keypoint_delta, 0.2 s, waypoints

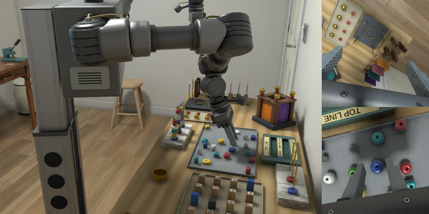R 258 536 1065, 39 91 -12, -29 0 -96, 36. L 155 258 1538, 0 100 0, -6 0 100, 110. Camera 592, 0 36 93, 100 0 0

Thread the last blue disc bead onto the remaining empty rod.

R499525501500499502502499501 L500500500
